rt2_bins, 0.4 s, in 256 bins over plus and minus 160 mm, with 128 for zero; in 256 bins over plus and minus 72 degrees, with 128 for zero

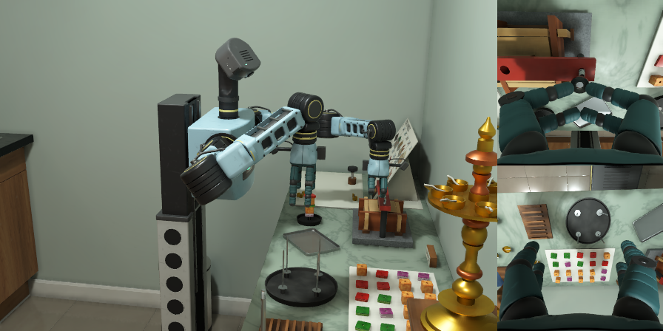R 319 -329 294, 0 0 -100, 0 100 0, 112, tips 19 -66 131, 19 66 131, -19 66 131, -19 -66 131. L 518 51 157, -1 0 -100, 2 -100 0, 13, tips 19 14 109, 19 -15 109, -19 -7 105, -19 8 105. Base. Camera 441 -1689 776, -18 94 -29, 98 19 0

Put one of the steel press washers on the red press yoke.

0 128 128 128 128 128 128 0 128 128 128 128 128 128 128 128 128 128 128 128 131 128 128 128 128 128 255 128 128 128 128 128 128 128 128 128 128 128 128 128 128 128
